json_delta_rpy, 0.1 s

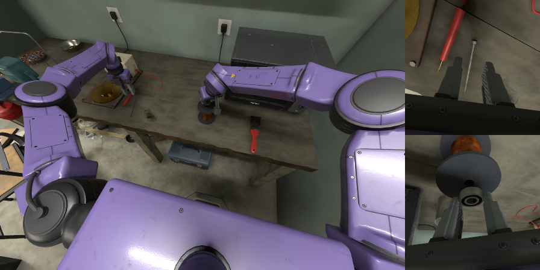R 577 111 867, 39 27 -88, -57 82 0, 33. L 581 552 815, 0 0 -100, 26 -96 0, 32. Camera 115 17 1338, 49 12 -86, 25 -97 0

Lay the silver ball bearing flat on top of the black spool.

{"right": {"position": {"x": 0.0, "y": 0.0, "z": -4.1}, "grip": 0.25}, "left": {"position": {"x": 0.7, "y": 1.2, "z": -12.0}, "rotation": {"roll": 0.0, "pitch": 0.0, "yaw": 0.5}}}
